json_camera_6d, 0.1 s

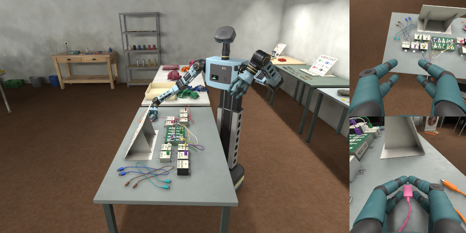R -220 26 1977, -17 79 -59, -98 -7 19, 0, tips 19 -7 131, 19 7 130, -19 17 131, -19 -16 131. L 320 -125 1150, -54 77 34, -4 -43 90, 40, tips 19 28 131, 19 -28 131, -19 -28 131, -19 28 131. Base. Camera 888, -2 -90 -43
{"right": {"position": [-0.220, 0.026, 1.977], "rotation": [-0.112, -0.613, -0.782, -0.979, -0.067, 0.193], "gripper": 0.000, "thumb": [0.019, -0.007, 0.131], "index": [0.019, 0.007, 0.130], "middle": [-0.019, 0.017, 0.131], "ring": [-0.019, -0.016, 0.131]}, "left": {"position": [0.320, -0.125, 1.150], "rotation": [-0.842, -0.473, -0.260, -0.040, -0.426, 0.904], "gripper": 0.040, "thumb": [0.019, 0.028, 0.131], "index": [0.019, -0.028, 0.131], "middle": [-0.019, -0.028, 0.131], "ring": [-0.019, 0.028, 0.131]}, "base": [0.000, 0.000, 0.000]}

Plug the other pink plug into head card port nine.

{"right": {"position": [-0.220, 0.020, 1.974], "rotation": [-0.113, -0.613, -0.782, -0.979, -0.066, 0.193], "gripper": 0.004, "thumb": [0.019, -0.010, 0.130], "index": [0.019, 0.010, 0.131], "middle": [-0.019, 0.011, 0.131], "ring": [-0.019, -0.010, 0.131]}, "left": {"position": [0.320, -0.125, 1.150], "rotation": [-0.841, -0.473, -0.261, -0.040, -0.426, 0.904], "gripper": 0.040, "thumb": [0.019, 0.028, 0.131], "index": [0.019, -0.028, 0.131], "middle": [-0.019, -0.028, 0.131], "ring": [-0.019, 0.028, 0.131]}, "base": [0.000, 0.000, 0.000]}
